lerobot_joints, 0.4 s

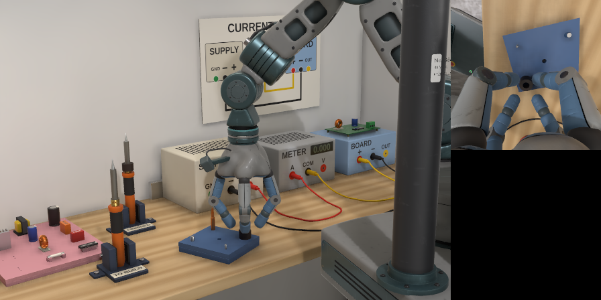R joints 21 -79 23 117 0 40 76, 401 234 58, 0 0 -100, 95 -31 0, 36, tips 0 -27 157, 27 0 157, 0 28 157, -28 0 158. Torso joints 580. Base. Camera -683 594 477, 93 -28 -23, -29 -96 -2
{"j1.pos": 21.0, "j2.pos": -78.8, "j3.pos": 23.5, "j4.pos": 116.9, "j5.pos": 0.2, "j6.pos": 39.7, "j7.pos": 76.1, "grip.pos": 22, "thumb_x.pos": 0.0, "thumb_y.pos": -27.3, "thumb_z.pos": 157.2, "index_x.pos": 27.3, "index_y.pos": 0.0, "index_z.pos": 157.2, "middle_x.pos": 0.0, "middle_y.pos": 27.5, "middle_z.pos": 157.3, "ring_x.pos": -27.7, "ring_y.pos": 0.0, "ring_z.pos": 157.6, "t1.pos": 579.6, "forward.pos": 0.0, "left.pos": 0.0, "turn_left.pos": 0.0}

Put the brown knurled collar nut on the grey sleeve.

{"j1.pos": 20.8, "j2.pos": -78.7, "j3.pos": 26.4, "j4.pos": 117.6, "j5.pos": 0.2, "j6.pos": 36.0, "j7.pos": 76.1, "grip.pos": 22, "thumb_x.pos": 0.0, "thumb_y.pos": -27.4, "thumb_z.pos": 157.1, "index_x.pos": 27.2, "index_y.pos": 0.0, "index_z.pos": 157.3, "middle_x.pos": 0.0, "middle_y.pos": 27.8, "middle_z.pos": 157.0, "ring_x.pos": -28.0, "ring_y.pos": 0.0, "ring_z.pos": 157.3, "t1.pos": 579.6, "forward.pos": 0.2, "left.pos": 0.0, "turn_left.pos": 0.0}
